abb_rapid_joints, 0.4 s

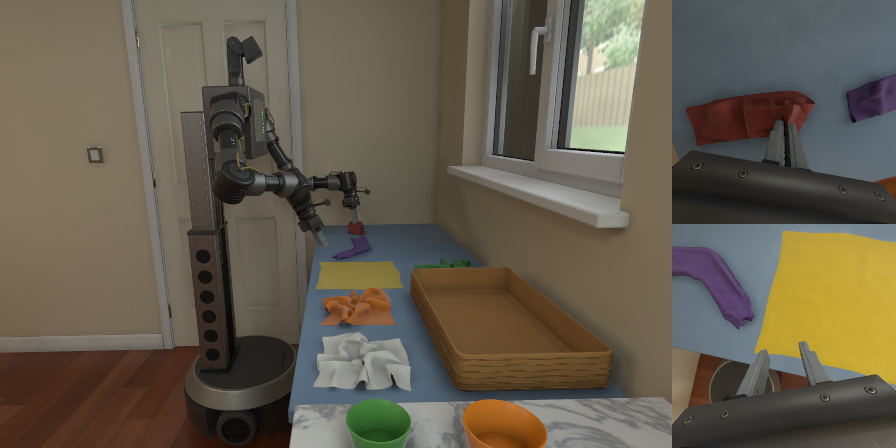R joints 12 55 -43 123 -52 -49 90, 388 -300 897, 40 16 -90, 39 -92 0, 42. L joints 24 -5 -7 76 83 -97 -94, 536 229 860, 14 -17 -98, -36 -93 11, 4. Torso joints 896. Base. Camera 431 -1753 1299, 1 98 -22, 100 -1 -2
T_ROB_R: MoveAbsJ [12.1,55.4,-42.6,122.8,-51.8,-49.0,89.7], vmax, fine, tool0;
T_ROB_R: g_MoveTo 41.5;
T_ROB_L: MoveAbsJ [24.4,-4.7,-7.4,75.9,82.7,-97.3,-94.0], vmax, fine, tool0;
T_ROB_L: g_MoveTo 4.4;
Set_torso [895.7];
Set_base [0.0,0.0,0.0];

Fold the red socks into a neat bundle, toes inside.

T_ROB_R: MoveAbsJ [12.0,55.4,-42.6,122.8,-51.7,-48.9,89.6], vmax, fine, tool0;
T_ROB_L: MoveAbsJ [24.6,-3.6,-7.7,76.6,74.0,-106.9,-88.7], vmax, fine, tool0;
T_ROB_L: g_MoveTo 0.3;
